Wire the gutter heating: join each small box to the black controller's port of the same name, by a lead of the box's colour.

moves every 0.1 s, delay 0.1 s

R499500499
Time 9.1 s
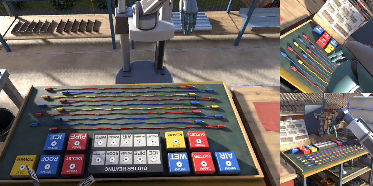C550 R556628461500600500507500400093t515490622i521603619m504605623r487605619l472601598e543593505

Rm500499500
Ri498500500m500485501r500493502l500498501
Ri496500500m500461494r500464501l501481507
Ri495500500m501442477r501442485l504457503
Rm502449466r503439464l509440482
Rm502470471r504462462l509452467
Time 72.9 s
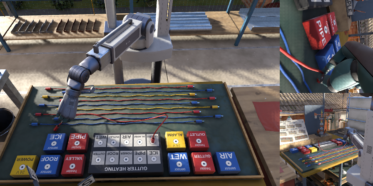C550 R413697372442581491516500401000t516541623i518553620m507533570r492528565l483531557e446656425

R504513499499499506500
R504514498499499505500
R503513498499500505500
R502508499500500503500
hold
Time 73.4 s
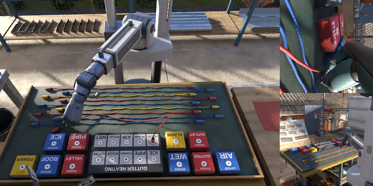C550 R415704371434574489517500401000t516541623i518553620m507533570r492528565l483531557e450664426

hold
hold
Rt502521490i503481492m500500501r500501499l500500502
Rt500508495i500494498m500500506r500501504l501499504
Rt499493499i498508502m499502512r499501506l500500509
Rt499488500i498514503m499503513r499502511l499501512
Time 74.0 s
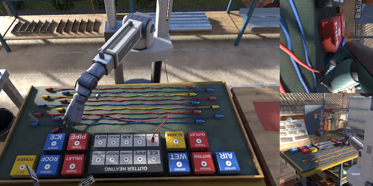C550 R415704371434574489517500401000t515538622i517553620m507533576r492529569l483530560e450664426

Rt500489500i498516503
Rt500493500i499509501m500502506r500502505
Ri500502500
Ri500499500l500501502
hold
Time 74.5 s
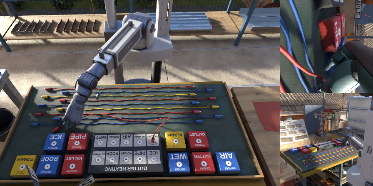C550 R415704371434574489517500401008t515529622i515567623m506536587r492532578l482532569e450664426

hold
R500498499t500501500
R500494499
R500490499
R500485499
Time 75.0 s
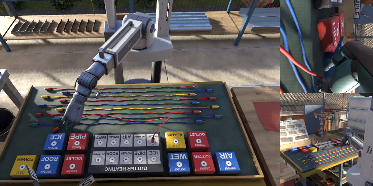C550 R415701371434575489517500401007t515529622i515566623m506536587r492532578l482532570e450662426

R496485499500500502500
R487490498501500506500
R481494496501500508500
R480495496501500508500
R480495496501500508500
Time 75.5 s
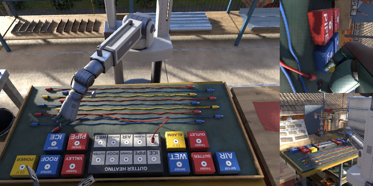C550 R408696370427568490517503402007t515529622i515566623m506536587r492532578l482532570e447659424

R480495496501500509500
R485496497500500507500
hold
hold
hold
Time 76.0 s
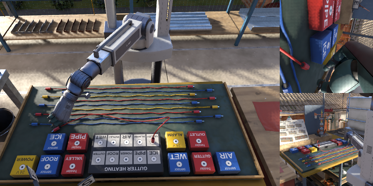C550 R401694369421561490517505402007t515529622i515566623m506536587r492532578l482532570e445659423

R499493498501494500500
R498487498501488500500
R497488499500484500500
R498494500500481500500
R498500501500481500500
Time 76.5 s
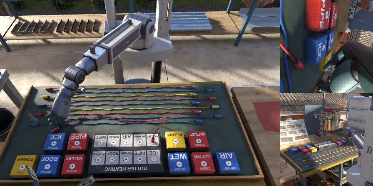C550 R401689368426561473539506408007t515529622i515566623m506536587r492532578l482532570e438656427

R499504502500483500500
R501510502500487500500
R501514501499492500500
R500510501500496500500
hold
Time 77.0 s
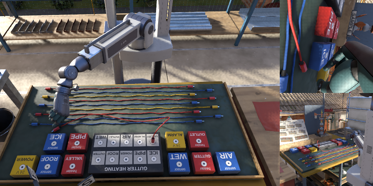C550 R401694369433561457557505418007t515529622i515566623m506536587r492532578l482532570e431659432

hold
hold
R501509498499498499500
R501518498498496498500
R500521499
R500519499
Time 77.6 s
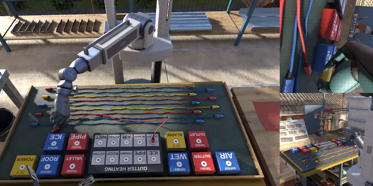C550 R401698368436561454560503420007t515529622i515566623m506536587r492532578l482532570e429665432

R500515499
R500511499
R500509500
R501507500
R501505499
